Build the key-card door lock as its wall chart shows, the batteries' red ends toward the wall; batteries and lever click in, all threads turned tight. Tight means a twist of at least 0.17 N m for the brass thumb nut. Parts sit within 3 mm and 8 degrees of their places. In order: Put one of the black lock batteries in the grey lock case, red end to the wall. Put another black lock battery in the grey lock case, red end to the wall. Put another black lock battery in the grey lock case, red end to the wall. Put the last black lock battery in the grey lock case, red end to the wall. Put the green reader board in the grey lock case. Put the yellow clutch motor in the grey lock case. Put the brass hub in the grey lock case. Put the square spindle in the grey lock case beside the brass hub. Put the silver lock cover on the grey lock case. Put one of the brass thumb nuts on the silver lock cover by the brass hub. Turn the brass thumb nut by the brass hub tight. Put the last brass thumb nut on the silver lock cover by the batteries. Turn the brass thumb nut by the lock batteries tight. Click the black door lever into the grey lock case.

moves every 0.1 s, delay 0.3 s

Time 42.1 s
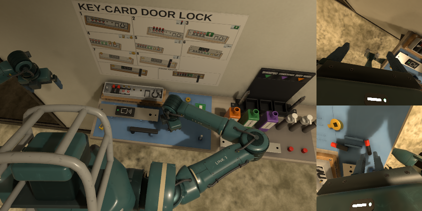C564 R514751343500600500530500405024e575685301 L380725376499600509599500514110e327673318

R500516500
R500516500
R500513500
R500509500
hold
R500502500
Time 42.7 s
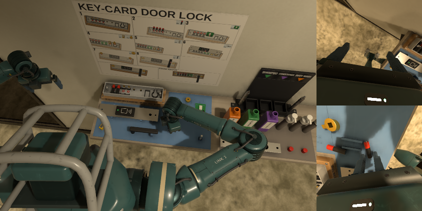C564 R513757343500600500529500404024e575688302 L380725376499600509599500514110e327673318

hold
R500500500500500500483
hold
hold
hold
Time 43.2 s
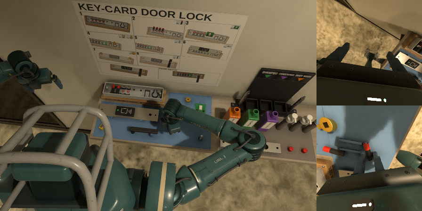C564 R514760343500600500529500404020e574689302 L380725376499600509599500514110e327673318

hold
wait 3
R500493500e499494501
R499488499500499500500
R492489493500495500500
R486495488500492500500
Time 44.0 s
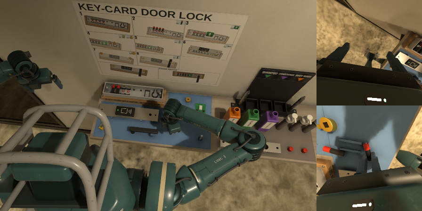C564 R513759343500600500529500404013e574689302 L380725376499600509599500514110e327673318

R486501488500492500500
R490507492500494500500
R495509496
R498508498
R499506500
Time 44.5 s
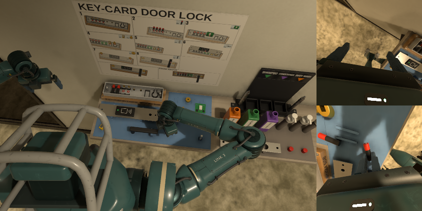C564 R508757339500600500539500408013e573687304 L380725376499600509599500514110e327673318

R500504500
hold
hold
hold
R500500500500500500510
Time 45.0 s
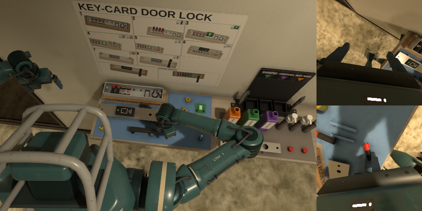C564 R508760338500600500540500408013e573689305 L380725376499600509599500514110e327673318

R500500500500500500506
hold
hold
hold
hold
R500495500
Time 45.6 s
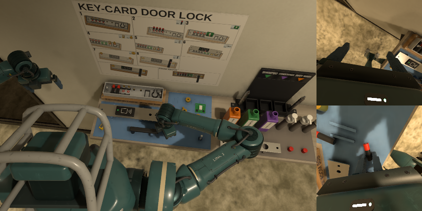C564 R508760338500600500540500408019e573689305 L380725376499600509599500514110e327673318

R500488500
R502480502500500499500
R505478502501500496505
R507484503502500495500
R508493504503500494500
hold
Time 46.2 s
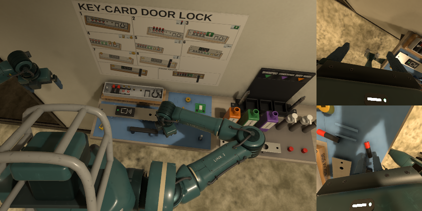C564 R509753339503600501540500408020e573686304 L380725376499600509599500514110e327673318

R502500501
hold
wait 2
R500506499
R500512499500500499500
R500517499
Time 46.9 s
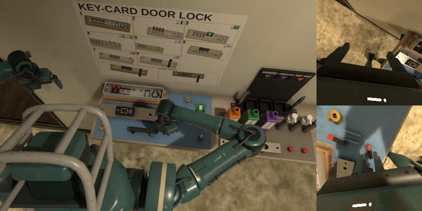C564 R511751340508600503540500408024e573685305 L380725376499600509599500514110e327673318

R500516500
R500513500e499502502
R500509500
hold
hold
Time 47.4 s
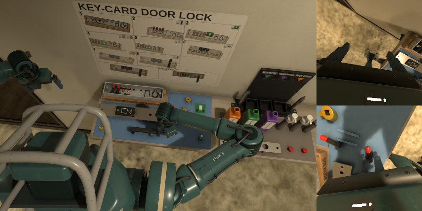C564 R511758340509600503540500408024e573687306 L380725376499600509599500514110e327673318

hold
R500500500500500500483
hold
hold
hold
hold
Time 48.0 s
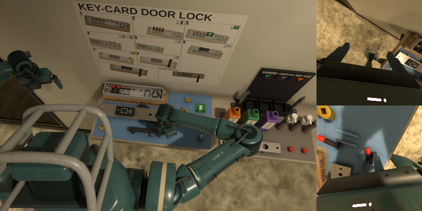C564 R511759340509600504540500408014e572687306 L380725376499600509599500514110e327673318

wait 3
R500491501
R497482503500498500500
R486471513500492500500
R474466524499486500500
R463469535499480500500
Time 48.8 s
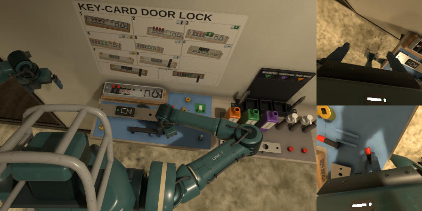C564 R511757340509600504540500408013e572686306 L380725376499600509599500514110e327673318

R457476540500477500500
R454484542501475500500
R453489543501474501500e456492536
R452493544500473501500
R452496545500473500500
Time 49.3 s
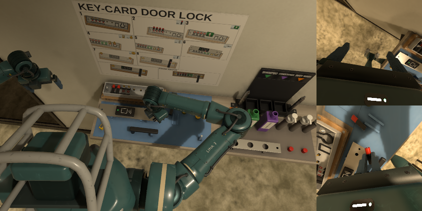C564 R497743353508600505563499422013e561681320 L380725376499600509599500514110e327673318

R452500545501473500500
R453503543501474501500
R458508539501477501500
R465512533501481500500
R478514522501487500500
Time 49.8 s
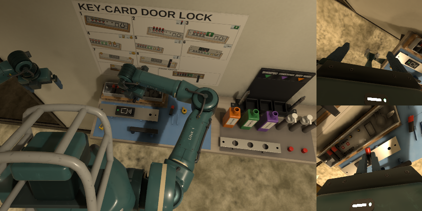C564 R472740375504600507592499460013e536679337 L380725376499600509599500514110e327673318

R490514511501493500500
R498509504
hold
hold
hold
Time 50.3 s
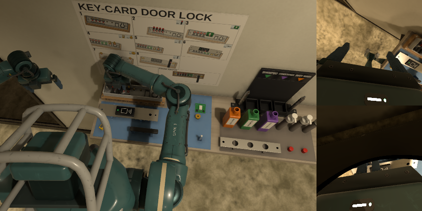C564 R456746389501600508599500489013e517684342 L380725376499600509599500514110e327673318

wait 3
R501502500500500501500
R501504500
R501507500500500501500
R500509500
R500510500
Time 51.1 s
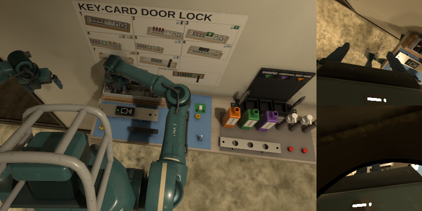C564 R456746389501600509599500488013e518684342 L380725376499600509599500514110e327673318

R500510500
R500511500
R501511500
R501510500
hold
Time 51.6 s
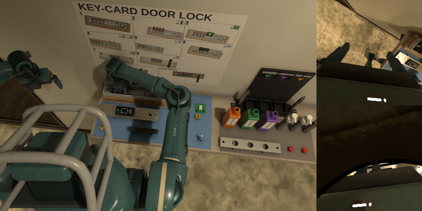C564 R457750389500600509599501488013e518687342 L380725376499600509599500514110e327673318

hold
R501503500
R501499500
R500498500
hold
hold
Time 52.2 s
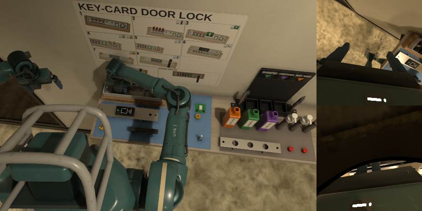C564 R457751389500600509599501488013e518687342 L380725375499600509599500514110e327673318

hold
R501499500500500500510
R501500500500500500504
hold
hold
hold
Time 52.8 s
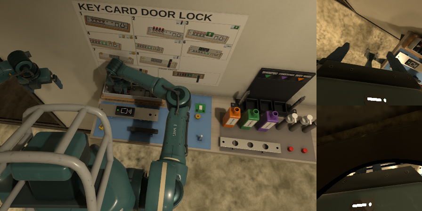C564 R457751389500600508599501488020e518687342 L380725376499600509599500514110e327673318

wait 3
R500492500
R504484498500501500504
R521481491502502500500
R541484483503503499500
R555490479504505499500
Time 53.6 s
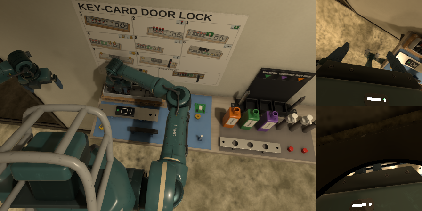C564 R457749389500600509599501488017e519686342 L380725376499600509599500514110e327673318

R559495478504506499500
R560500477503505499500
R561502477503505499500
R561505477504506498500
R559507477504506498500
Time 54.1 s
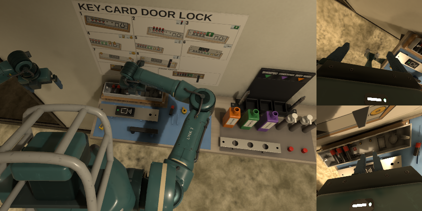C564 R480743380502599515598501481021e546681332 L380725376499600509599500514110e327673318

R553511479503505498500
R545513483502504499500
R529513489502502499500
R516512494501501499500
R506508498e503500497
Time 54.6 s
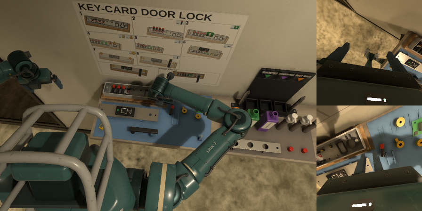C564 R509747369506597522596500472021e568683312 L380725376499600509599500514110e327673318

Re500498500
hold
hold
hold
R500505500
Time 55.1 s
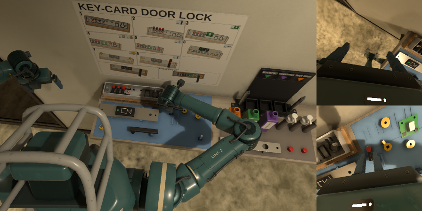C564 R516751367507597523596500471021e570684309 L380725376499600509599500514110e327673318

R500511500
R500516500
R500516500
R500513500
R500509499
hold
